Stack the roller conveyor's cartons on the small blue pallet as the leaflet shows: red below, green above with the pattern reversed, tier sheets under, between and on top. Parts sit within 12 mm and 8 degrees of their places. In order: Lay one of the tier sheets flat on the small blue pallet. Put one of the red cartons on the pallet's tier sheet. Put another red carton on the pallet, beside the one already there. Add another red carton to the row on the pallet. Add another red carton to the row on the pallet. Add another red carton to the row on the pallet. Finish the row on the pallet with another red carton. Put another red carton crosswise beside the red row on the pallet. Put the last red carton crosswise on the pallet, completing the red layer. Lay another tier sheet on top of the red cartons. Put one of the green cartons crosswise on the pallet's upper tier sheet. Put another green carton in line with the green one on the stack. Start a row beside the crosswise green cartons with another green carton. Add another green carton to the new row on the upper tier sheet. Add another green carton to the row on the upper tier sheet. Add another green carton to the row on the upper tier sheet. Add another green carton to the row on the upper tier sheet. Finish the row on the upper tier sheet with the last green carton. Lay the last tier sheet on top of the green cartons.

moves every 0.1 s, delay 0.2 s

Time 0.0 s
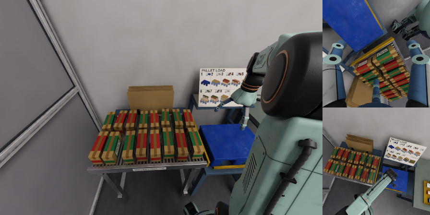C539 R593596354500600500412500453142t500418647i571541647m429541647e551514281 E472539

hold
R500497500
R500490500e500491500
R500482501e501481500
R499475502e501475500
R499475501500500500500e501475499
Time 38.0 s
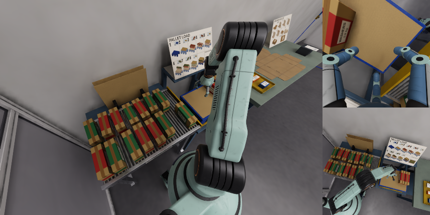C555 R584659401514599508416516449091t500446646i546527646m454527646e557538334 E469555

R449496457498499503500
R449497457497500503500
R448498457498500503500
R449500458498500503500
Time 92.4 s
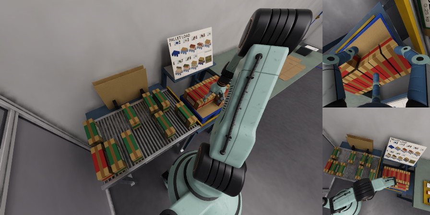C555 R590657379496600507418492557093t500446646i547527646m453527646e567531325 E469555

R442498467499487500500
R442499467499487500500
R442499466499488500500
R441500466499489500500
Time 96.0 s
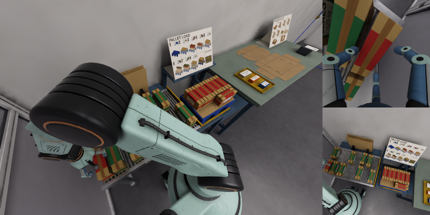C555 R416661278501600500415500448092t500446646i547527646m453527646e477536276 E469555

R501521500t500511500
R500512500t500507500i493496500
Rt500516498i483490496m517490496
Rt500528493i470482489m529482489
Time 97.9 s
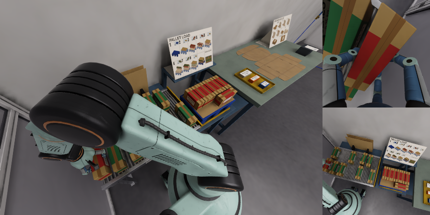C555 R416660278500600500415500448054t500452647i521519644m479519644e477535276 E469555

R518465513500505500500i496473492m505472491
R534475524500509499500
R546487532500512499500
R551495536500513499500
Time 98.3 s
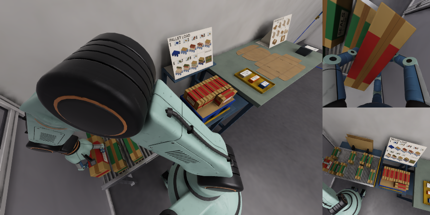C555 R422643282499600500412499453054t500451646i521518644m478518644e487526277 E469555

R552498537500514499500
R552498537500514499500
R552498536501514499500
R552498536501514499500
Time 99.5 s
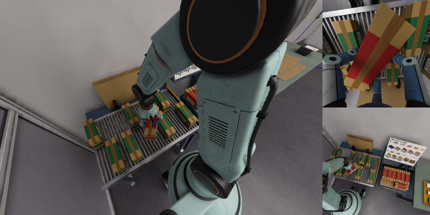C555 R489642329499600499401499513054t500450646i521517644m478517644e524511289 E469555

R552499536501514498500
R553499536501514499500i482478486m517479487
R554498536501513499500i486477488m513477489
R556498533501514499500
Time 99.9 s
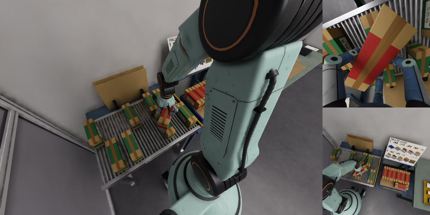C555 R509642342499600499405499531049t500453647i515520643m485520642e531511293 E469555

R558499529502514500500
R560499524503514501500i487476488
R561499520504514502500m512476489
R563499517504514503500
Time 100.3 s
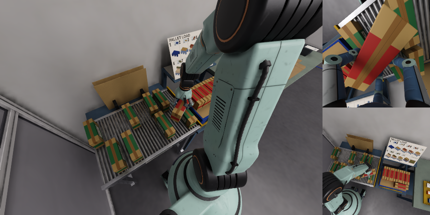C555 R536643357497600502415496552049t500453647i515520642m485520642e538513300 E469555

R562499516504514503500i488476489
R563499516504514503500
R562500515504513503500
R562500515504513503500i489476489m511476489
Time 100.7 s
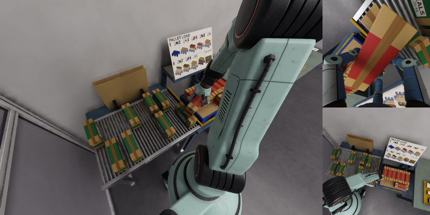C555 R562643365492599509428488568049t500453647i515520642m485519642e548514305 E469555

R561502515504514503500
R552512514504512503500t500539487m510476490
R541524512504509502500
R526531509503505501500i490475490m509476490
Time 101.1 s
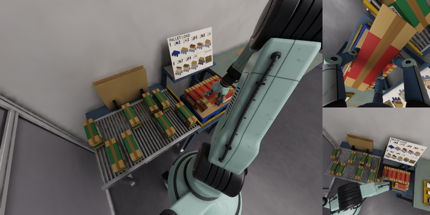C555 R588645372488598516444480580049t500452647i515519642m485519642e562519310 E469555

R512534506502502501500
R505535505502501501500
R502534504502500500500
R501527503502500500500i491475490m508476491
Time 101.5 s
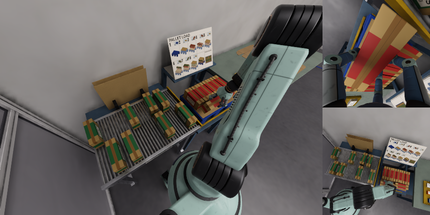C555 R598659375486597521450475583049t500452647i516519642m484519642e573528319 E469555

R500520502
R500510501
Ri492475491m507475491
hold
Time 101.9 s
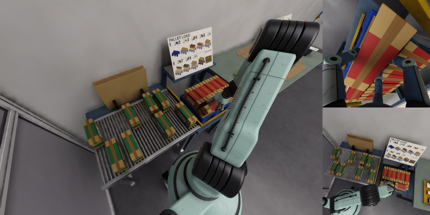C555 R599671377486596523451473583049t500452647i516519642m484519643e578537325 E469555

hold
R502501502500499500500
R504504506499499499500i493475491m506475492
R504506508
R503506508499499499500i494474491m505475492
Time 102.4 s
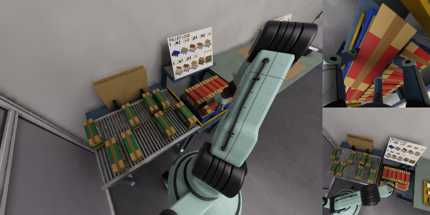C555 R599671377486596523450472582049t500451647i516519642m484518643e579538326 E469555

R502506504
R501503502
R500501500
Ri495474492m504475492
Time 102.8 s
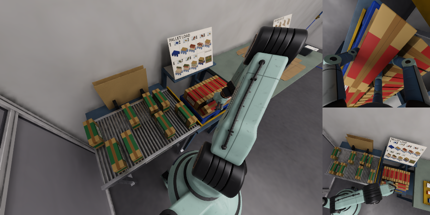C555 R601675380486597522449474582049t500451647i516518643m484518643e580542329 E469555

hold
hold
R500503500t500521496i495489496m505490496
Rt500499500i499500500m501500500
Rt500498500i502501500m498501500
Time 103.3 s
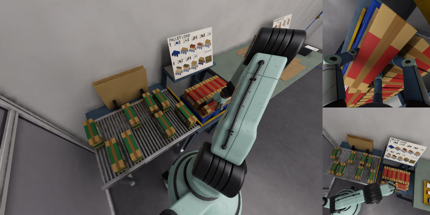C555 R601675381487597522449474582049t500451647i516519643m484518643e580542330 E469555

R500501500t500496500i504501500m496501500
R500499499t500490500i517506502m483506502
R501497498t500486500i531510503m469510503
R501492498499500500500t500493500i534510502m466510502
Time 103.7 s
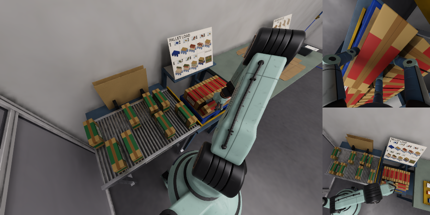C555 R601676381487597522449475582056t500448647i518522643m482521643e580542330 E469555

R501488499497500499500t500502500i529506499m471507499
R499488501495500497500t500508500i520503498m481503498
R497489503493500496500t500507500i512498499m489499499
R496490506492500495500i505496500m496497500
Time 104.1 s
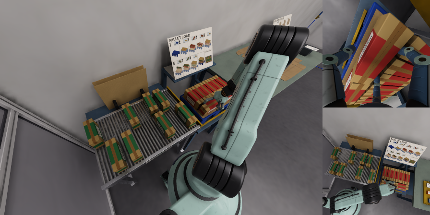C555 R601672380488597519448478583108t500441647i553533645m446532645e579540329 E469555

R495489508491500495500i498494501m505495501
R494485506494500496500i488496502m512496502
R493478502i487497502m513497502
R487464500i489498501
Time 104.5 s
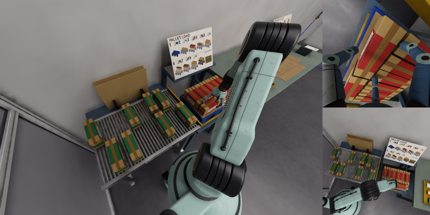C555 R600667383495600507447491585108t500446647i560529645m442529645e574539330 E469555

R479453500t500498500m506498500
R465456501501500501500t500505500i489495500m510495500
R452465502t500507500i489494500m510494500
R443476503501500502500t500508500i489494500m511494500
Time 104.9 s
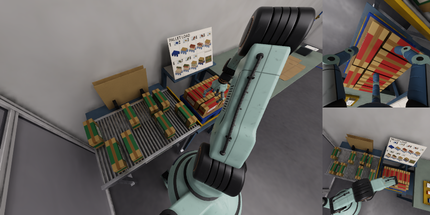C555 R592651383496600507447492585093t500445647i547527646m453527647e567530324 E469555

R439484504502500502500t500511500i490494500m510494500
R438487504502500502500t500511500i490494500m511494500
R438487503502500502500t500512500i490494500m511494500
R438488503502500502500t500512500i490494500m510494500
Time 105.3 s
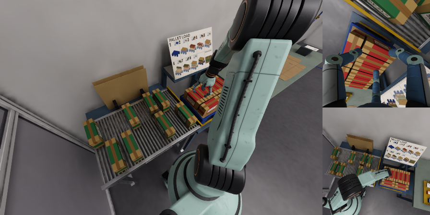C555 R568641384495599510448489584065t500457647i534520647m466520647e554522316 E469555

R438488503502500502500t500512500i496498500m505497500
R438487504502500503500t500505500i496498500m504498500
R438487504502500503500
R438487504502500502500t500505498i491495497m509495497
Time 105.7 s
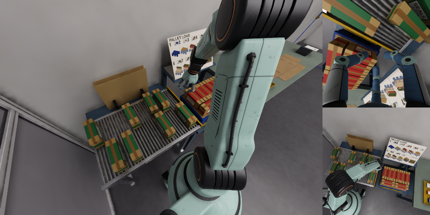C555 R541636386493599513448485584040t500472647i525514647m476514647e543518311 E469555

R438488503502500502500t500501500i499500500m501499500
R437488503502500503500t500506498i494496497m507496497
R438487504502500503500t500500501i503501501m497502501
R439488504502500502500m497502501
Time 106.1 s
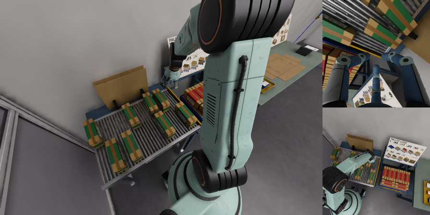C555 R514630387491598516449482584031t500474646i520512645m481511646e534517308 E469555

R438488503502500502500t500498501
R439488503502500502500
R438487504502500502500
R438489507502500502500
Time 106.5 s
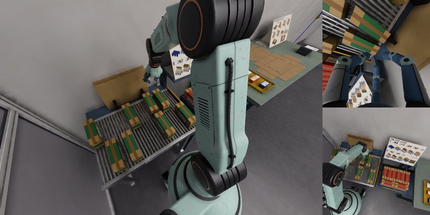C555 R487624389489598519449478583034t500475647i522512646m478513646e525519308 E469555

R439491512502500502500
R440495519502500502500
R442498525502499502500
R446501528
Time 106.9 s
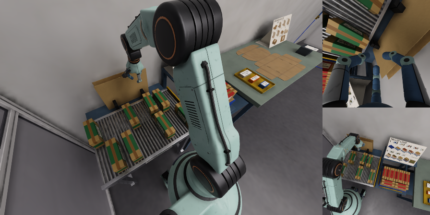C555 R463620392488597521450476583035t500474647i522512646m478513646e514525312 E469555

R451503529
R463503523501500501500
R476502515
R489500507
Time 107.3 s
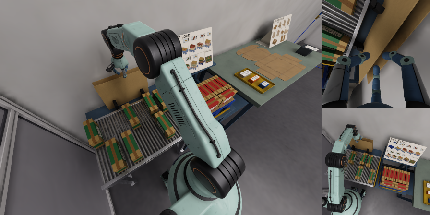C555 R438620405487597522450474583035t500474647i522512646m478513646e500542323 E469555

R498500502501500501500
hold
hold
R501508502
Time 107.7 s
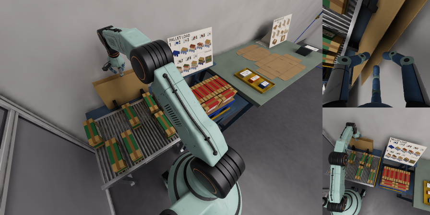C555 R433620408486596523450473582035t500474647i522512646m478513646e496549326 E469555

R501517503501500500500t500506500i496498500m505497500
R501523502t500503499i498499499m503498499
R500524500t500510496i487493495m513492494
R500523500t500505500i497498500m504498500
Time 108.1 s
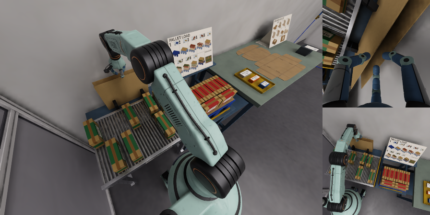C555 R433625408486596524450472582031t500477647i521512646m480512647e496550326 E469555

R500518500t500502502i499500502
R500510500t500500502i501501503m499501503
Rt500502500i498499501m501499501
Rt500505498i494497498m505497498
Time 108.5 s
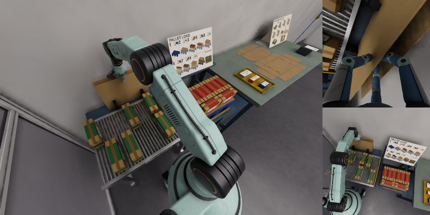C555 R433634408486596524450472582020t500482647i517509646m485509646e495552328 E469555

R500500500t500513494i485491491m515491491
Rt500504501i496498501m503498501
Rt500496502
Ri501500503m499500503
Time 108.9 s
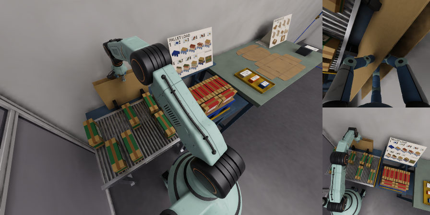C555 R433634408486596524450472582004t500489644i508505643m492505643e495552328 E469555

Ri497498501m503498501
Ri496497500m505497500
Ri495497500m505497500
Rt500504499i494496497m506497497
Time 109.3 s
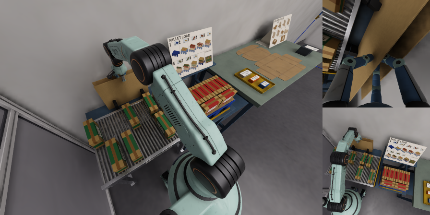C555 R433634408486596524450472582008t500484646i509505647m492505647e495552328 E469555

Rt500515494i483490488m517490488
Rt500505500i497499499m503499499
Rt500506497i488494493m512494493
Rt500515491i477488483m523488483
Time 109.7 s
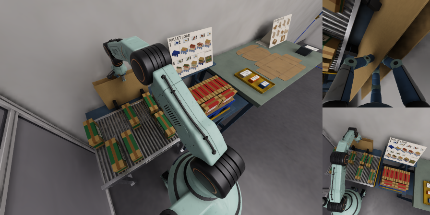C555 R433634408486596524450472582001t500487646i506502646m495502646e495552328 E469555

Rt500522485i469482472m531482472
hold
Ri469483473
Rt500521487
hold
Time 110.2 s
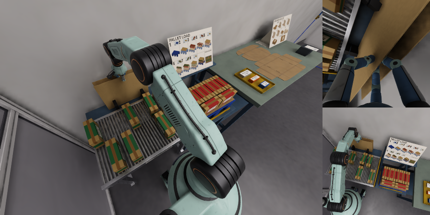C555 R433634408486596524450472582000t500489645i505502646m495502646e495552328 E469555

R500499500
R500493500
R500484500
R500471500
R500461500
R500457500
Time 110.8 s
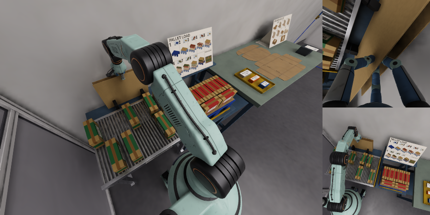C555 R434630408486596524450472582000t500489645i505502646m495502646e496551327 E469555

R501457499
R504456497
R509458492
R522461482
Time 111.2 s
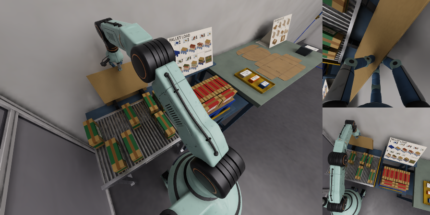C555 R434611408486596524450472582000t500489645i505502646m495502646e497548325 E469555

R535464472
R544471468
R551478468501500501500
R556487471
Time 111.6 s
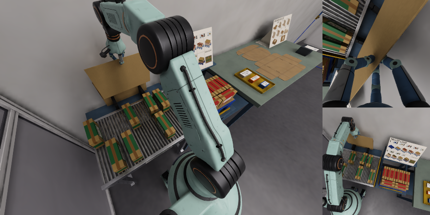C555 R445595399485596525450471582000t500489645i505502646m495502646e505533317 E469555

R558494473501500501500
R559497475
R561497476501501500500
R561498481502500501500
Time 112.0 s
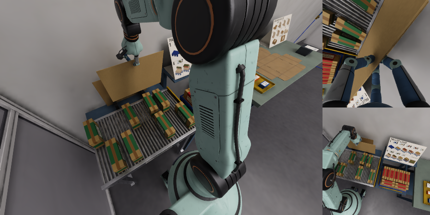C555 R466590388483595527451468581000t500489645i505502646m495502646e523515299 E469555

R562498486503500501500
R564499493503500502500
R564500500504500502500
R564501507505500502500
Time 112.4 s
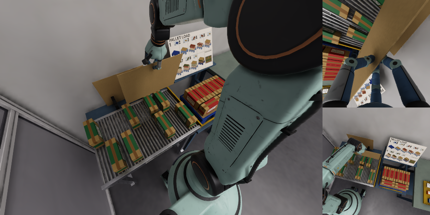C555 R496589379480593531452463580000t500489645i505502646m495502646e536507283 E469555

R563501511505501502500
R564502512505501502500
R563502512505500502500
R564502513505500502500
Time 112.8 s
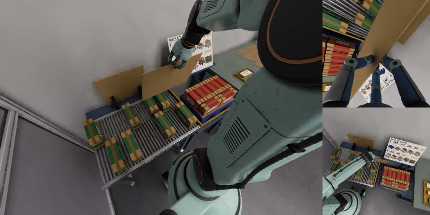C555 R524589382476589538454455577000t500489645i505502646m495502646e540506276 E469555

R565502514505501502500
R564502513506501502500
R563502512506500503500
R563503512506500503500
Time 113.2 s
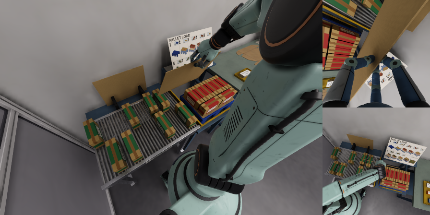C555 R551589388472585545456447573000t500489645i505502646m495502646e543506281 E469555

R564506512506500503500
R562512510508501504500
R558519507510501505500
R551527503511500506500
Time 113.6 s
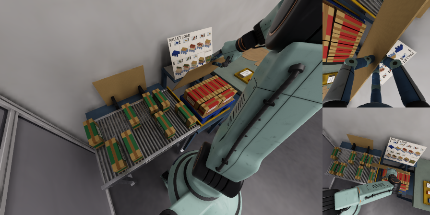C555 R579591393467579552459438567000t500489645i505502646m495502646e553509291 E469555

R544533500512500507500
R539538498513501508500
R535542497514501508500
R532544496515501508500
